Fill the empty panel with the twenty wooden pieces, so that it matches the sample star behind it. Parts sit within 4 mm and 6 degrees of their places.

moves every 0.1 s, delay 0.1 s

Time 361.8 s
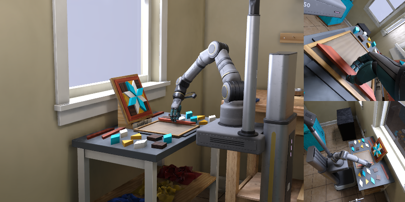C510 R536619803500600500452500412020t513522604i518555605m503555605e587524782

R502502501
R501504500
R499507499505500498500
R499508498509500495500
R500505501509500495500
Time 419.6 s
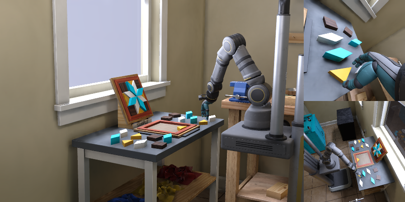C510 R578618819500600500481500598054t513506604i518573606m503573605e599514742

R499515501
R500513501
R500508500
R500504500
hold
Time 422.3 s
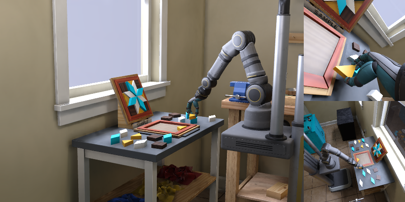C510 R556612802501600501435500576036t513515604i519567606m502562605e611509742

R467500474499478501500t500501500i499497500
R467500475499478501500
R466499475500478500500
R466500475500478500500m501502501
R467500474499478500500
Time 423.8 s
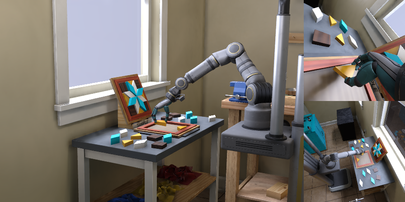C510 R513614768500600501401500485037t513515605i519568606m502563605e605528768

R496508497
R499503499
hold
hold
hold
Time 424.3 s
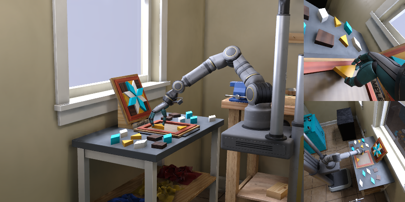C510 R511617766500600500402500481037t513515605i519568606m502563605e604530769

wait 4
R502500501499500499500
R503500501498499498500
R503501501
R501502500
R501506500
R500509500
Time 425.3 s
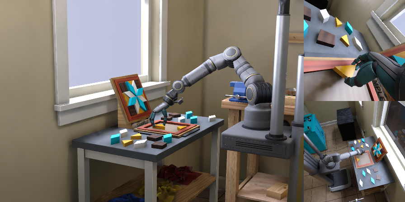C510 R512618766502600499402501480037t513515605i519568606m502563605e604531771

R499508499
R498504498
R499500498500501500500
hold
hold
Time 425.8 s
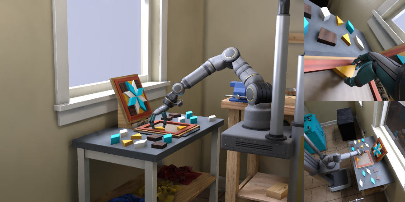C510 R512620766502600499402501481037t513515605i519567606m502563605e603532770

hold
R500500500t501500500i499498500
R500501500t501500500i500499500m500501500
Rt500499500i500501500
Rt500499500i500501500m500502500
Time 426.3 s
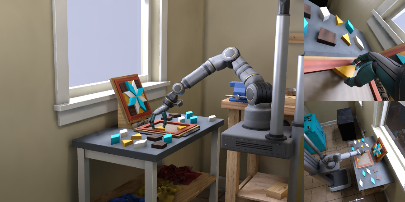C510 R512620766502600499402501481038t513514605i519568606m502563605e603532770

Rt500498500i500502500m500503500
Rt500497500i500503500m500504500
Rt500494500i499506500m500508500
Rt500493500i499506500m501509500
Ri499503500m501506500
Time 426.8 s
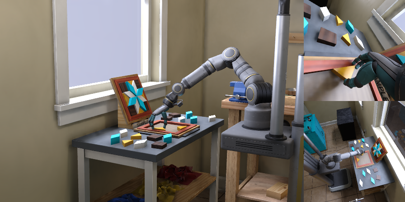C510 R512620766502600498402501481053t513508605i519575606m503572605e603532770

Ri499499500m501502500
Ri499497500
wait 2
R494492492501498501500
R486485483502497502500
R474486469502495502500
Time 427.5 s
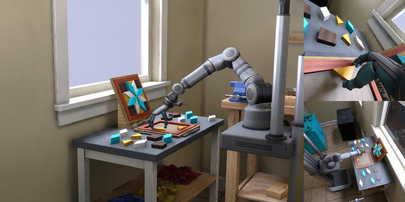C510 R511619764501600499402501479054t513506605i518572606m503573605e602531769

R465492459501493501500
R459497452500492500500
R459499451500492500500
R461500453500493500500
R466501458500493501500
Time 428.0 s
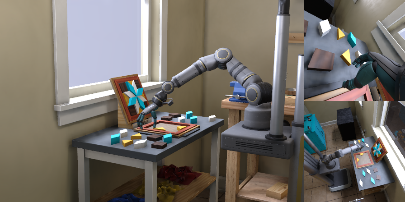C510 R494616745500600500405501469054t513506605i518572606m503573605e586534760

R473504468500495501500
R482506478500496501500
R490504489
hold
R500500500
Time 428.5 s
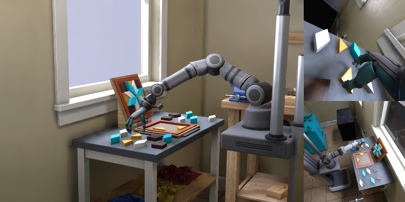C510 R484618733500600501407500462054t513506605i518572606m503573605e579540755

hold
hold
R500499501
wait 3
R501505501
R501511502
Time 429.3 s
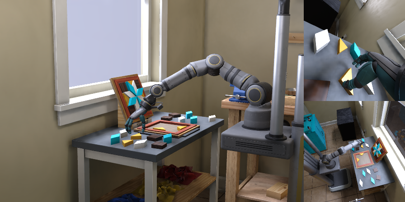C510 R484618733500600501407500463054t513506605i518572606m503573605e579540755

R501515502
R501513501
R501508500
hold
hold
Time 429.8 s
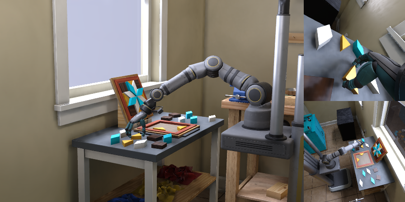C510 R485623733500600501407500463054t513506605i518572606m503573605e578542755

hold
Rt500504500i500497500m500495500
hold
Rt500504500m500495500
Rt500504500i500497500m500495500
Rt500504500i500496500
Rt500499500m501500500
